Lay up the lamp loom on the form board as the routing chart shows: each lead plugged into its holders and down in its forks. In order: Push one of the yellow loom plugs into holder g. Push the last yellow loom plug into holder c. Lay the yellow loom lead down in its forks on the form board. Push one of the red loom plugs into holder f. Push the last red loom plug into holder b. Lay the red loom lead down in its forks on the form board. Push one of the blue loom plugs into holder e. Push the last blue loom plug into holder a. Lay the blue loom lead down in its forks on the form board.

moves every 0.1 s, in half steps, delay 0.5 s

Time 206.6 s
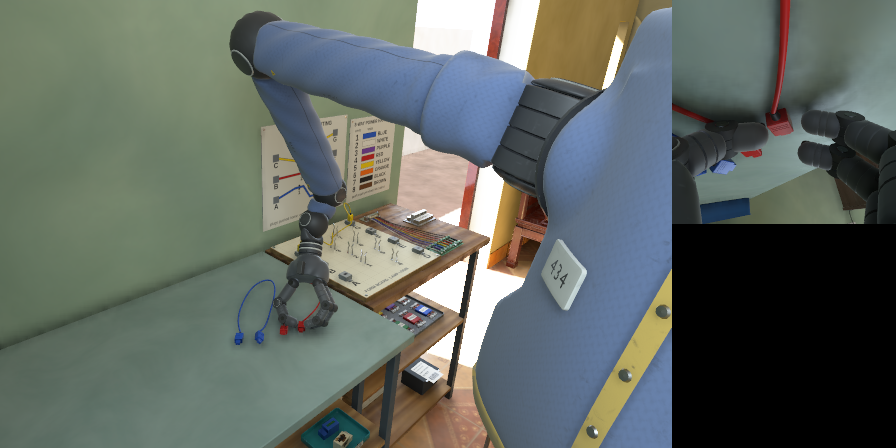C523 R488669482494577437592479466026t500475659i515524660m485523661e467509480

Rt500505501i500496501m500494500
hold
Rt500505500m500494499
Rt500499499m500494499
Rm500495500
Ri500500501m500495500
Rt500499501m500495500
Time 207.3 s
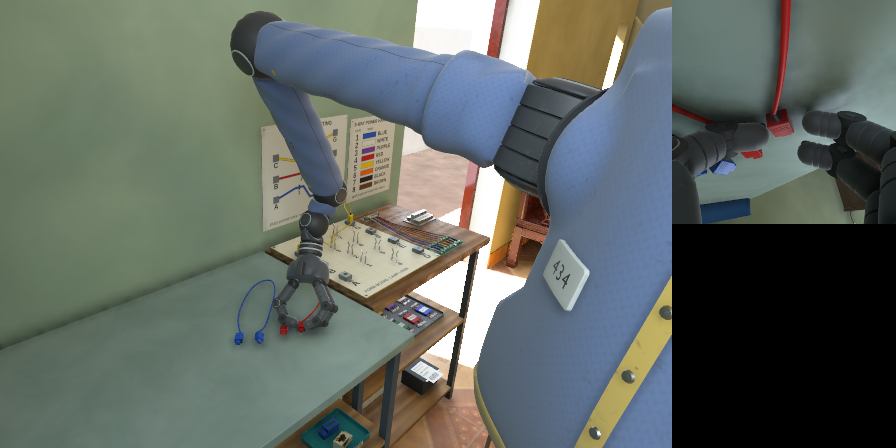C523 R488669482494578437592480466024t500476659i515525660m485521661e467509480

Ri500501501m500495500
Rm500495500
Ri500501501m500495500
Rm500495500
Rt500501501m500500499
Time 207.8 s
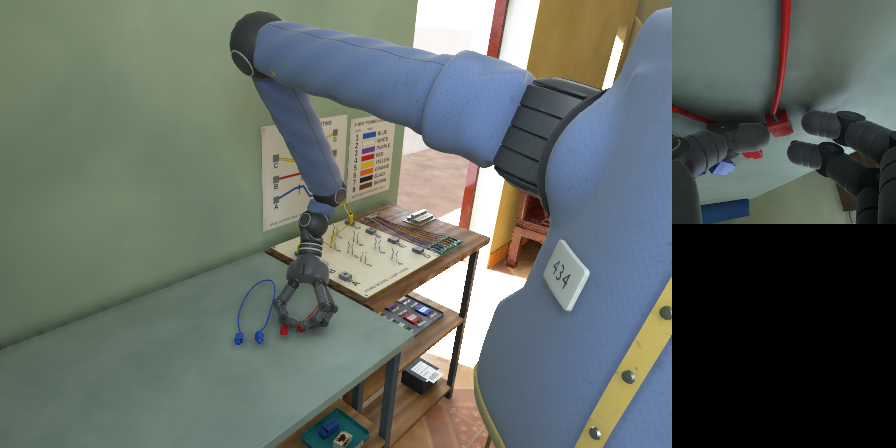C523 R488670482494577437592479466019t500477657i515524659m485513660e467509480

Rt500504500i500498501m500499499
Rt500507499i500496500m500497498
Rt500508497i500494499m500495497
hold
Rt500505498i500493499m500497498
